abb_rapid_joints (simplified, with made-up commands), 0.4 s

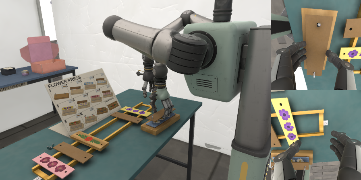R joints 113 27 -127 104 -61 13 -113, 523 -170 116, 0 -3 -100, 11 -99 3, 83, tips 0 -52 145, 23 50 146, 0 49 147, -23 50 146. L joints 105 0 -117 118 -59 3 23, 342 -29 77, -2 0 -100, 100 -2 -2, 53, tips 0 37 145, 23 -35 147, 0 -34 147, -23 -34 147. Torso joints 757. Base. Camera -225 821 554, 62 -71 -32, -76 -65 -3
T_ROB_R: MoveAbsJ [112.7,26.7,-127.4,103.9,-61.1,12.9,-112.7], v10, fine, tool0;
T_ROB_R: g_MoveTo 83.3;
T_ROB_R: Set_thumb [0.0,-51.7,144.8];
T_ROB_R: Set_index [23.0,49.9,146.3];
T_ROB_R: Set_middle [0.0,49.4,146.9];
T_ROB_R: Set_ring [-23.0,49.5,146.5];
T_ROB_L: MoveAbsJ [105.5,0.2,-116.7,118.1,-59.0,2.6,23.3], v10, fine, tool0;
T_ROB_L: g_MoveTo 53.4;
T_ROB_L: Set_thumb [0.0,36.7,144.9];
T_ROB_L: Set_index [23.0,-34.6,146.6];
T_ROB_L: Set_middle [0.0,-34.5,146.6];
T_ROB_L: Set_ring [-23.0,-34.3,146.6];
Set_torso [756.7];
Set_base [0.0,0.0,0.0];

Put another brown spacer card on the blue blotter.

T_ROB_R: g_MoveTo 84.4;
T_ROB_R: Set_thumb [0.0,-52.1,144.8];
T_ROB_R: Set_index [23.0,50.3,146.3];
T_ROB_R: Set_middle [0.0,49.7,146.9];
T_ROB_R: Set_ring [-23.0,49.6,146.4];
T_ROB_L: MoveAbsJ [104.7,0.0,-117.4,117.4,-58.7,1.9,22.8], v20, fine, tool0;
T_ROB_L: g_MoveTo 38.9;
T_ROB_L: Set_thumb [0.0,25.2,143.0];
T_ROB_L: Set_index [23.0,-28.4,145.7];
T_ROB_L: Set_middle [0.0,-28.3,145.7];
T_ROB_L: Set_ring [-23.0,-28.2,145.7];
Set_base [0.1,0.0,0.0];
